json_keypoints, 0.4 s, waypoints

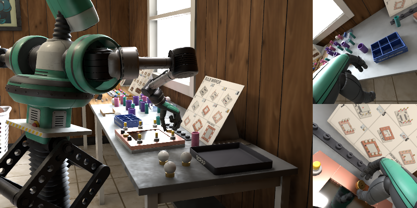R 529 -107 816, -1 -1 -100, 92 -40 0, 32, tips 15 23 125, 24 70 126, 6 70 125, -10 39 63, -22 39 57. L 441 358 915, 1 -1 -100, -98 17 -1, 61, tips 15 -9 125, 24 -85 125, 6 -84 125, -10 -41 66, -21 -39 60. Base. Camera -628 -1108 1222, 72 67 -19, 68 -73 -1
{"right": {"points": [530.2, -105.6, 936.2, 505.3, -96.8, 816.3, 552.8, -117.4, 816.1], "thumb": [14.7, 23.2, 124.6], "index": [23.6, 70.0, 125.7], "middle": [6.3, 69.9, 125.5], "ring": [-9.6, 39.1, 63.3], "little": [-21.5, 38.7, 57.4]}, "left": {"points": [439.9, 358.5, 1034.7, 401.0, 364.8, 914.4, 480.6, 350.8, 915.1], "thumb": [15.0, -8.6, 124.5], "index": [23.6, -84.6, 125.4], "middle": [5.8, -84.4, 125.2], "ring": [-10.0, -40.5, 65.8], "little": [-21.1, -38.7, 59.9]}, "base": [0.0, 0.0, 0.000]}

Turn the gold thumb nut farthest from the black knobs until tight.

{"right": {"points": [532.2, -106.0, 936.3, 508.8, -118.6, 816.5, 555.4, -96.6, 816.1], "thumb": [14.5, 22.9, 124.5], "middle": [6.3, 69.8, 125.5], "ring": [-9.7, 40.1, 65.0], "little": [-21.4, 38.7, 59.6]}, "left": {"points": [439.8, 358.0, 1035.1, 400.8, 364.5, 914.8, 480.5, 350.5, 915.5], "thumb": [14.9, -8.8, 124.5], "index": [23.6, -85.4, 125.4], "middle": [5.6, -85.2, 125.5], "ring": [-10.0, -40.6, 65.8], "little": [-20.8, -38.6, 60.0]}}
